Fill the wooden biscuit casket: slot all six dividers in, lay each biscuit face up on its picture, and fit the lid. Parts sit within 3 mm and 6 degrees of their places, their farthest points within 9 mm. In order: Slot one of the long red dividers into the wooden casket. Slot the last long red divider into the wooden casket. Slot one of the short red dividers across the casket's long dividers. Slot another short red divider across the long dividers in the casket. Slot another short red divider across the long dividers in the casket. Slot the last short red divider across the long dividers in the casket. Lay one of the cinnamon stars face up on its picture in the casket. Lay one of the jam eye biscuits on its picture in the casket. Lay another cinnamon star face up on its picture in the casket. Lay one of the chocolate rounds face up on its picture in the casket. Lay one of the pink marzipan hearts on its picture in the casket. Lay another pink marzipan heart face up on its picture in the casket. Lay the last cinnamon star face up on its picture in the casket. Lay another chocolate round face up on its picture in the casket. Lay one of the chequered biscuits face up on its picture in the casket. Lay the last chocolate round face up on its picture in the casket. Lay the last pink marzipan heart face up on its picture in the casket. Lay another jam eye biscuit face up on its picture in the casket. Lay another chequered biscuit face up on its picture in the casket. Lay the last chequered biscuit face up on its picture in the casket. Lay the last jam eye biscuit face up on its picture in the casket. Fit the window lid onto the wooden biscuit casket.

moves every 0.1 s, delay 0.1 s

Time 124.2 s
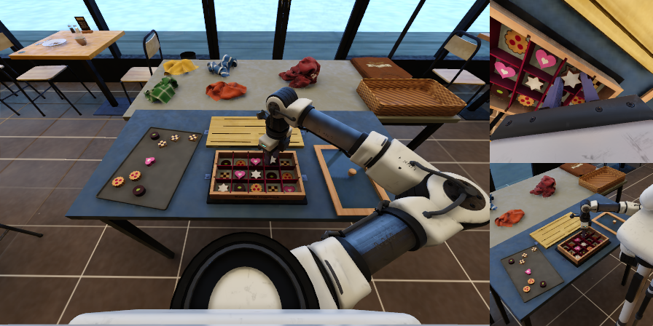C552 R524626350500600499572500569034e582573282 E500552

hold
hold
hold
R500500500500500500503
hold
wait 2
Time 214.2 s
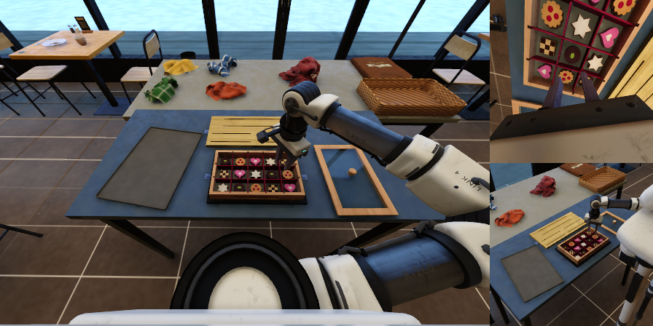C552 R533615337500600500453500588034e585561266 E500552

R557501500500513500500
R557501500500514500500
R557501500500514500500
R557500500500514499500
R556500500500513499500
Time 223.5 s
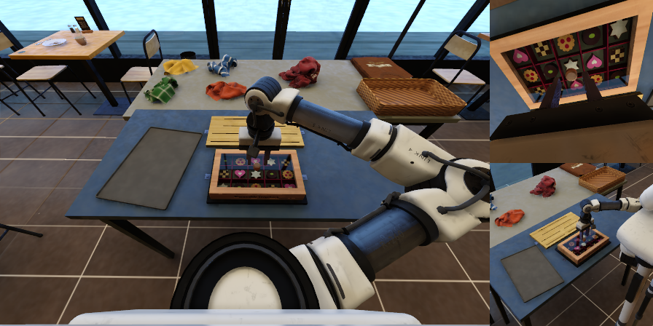C552 R510610337500600500400500503040e580563282 E500552

R500457522
R500468521
R500479516
R500489509
R500496504
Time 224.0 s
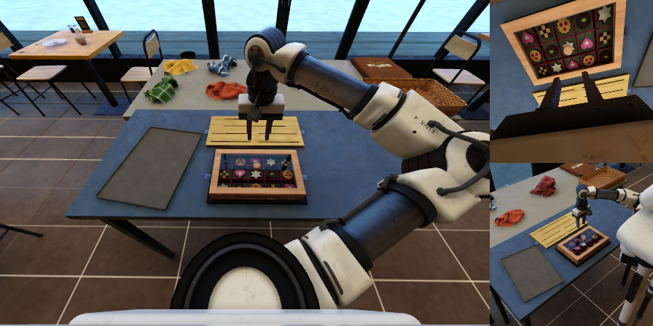C552 R510593345500600499400500503040e576554288 E500552

R500499501
hold
hold
hold
hold
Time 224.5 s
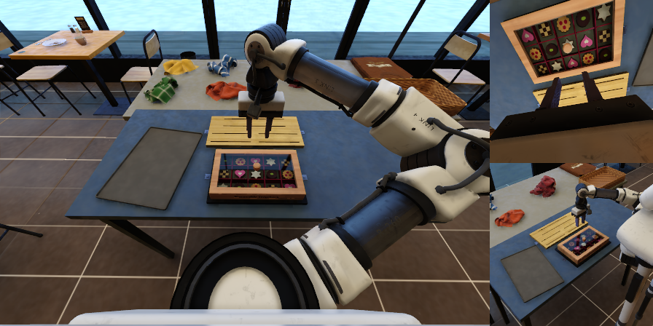C552 R510592346500600499400500503040e575554288 E500552

hold
hold
hold
hold
hold
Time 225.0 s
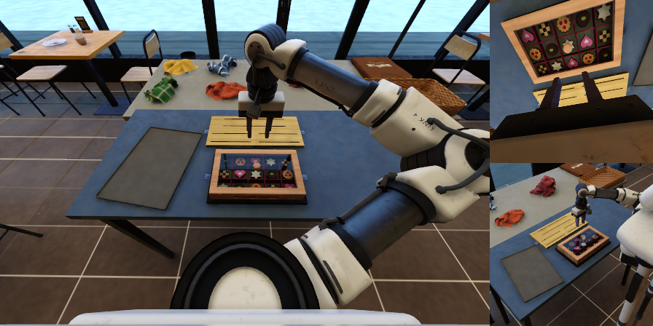C552 R510592346500600499400500503040e575554288 E500552

done
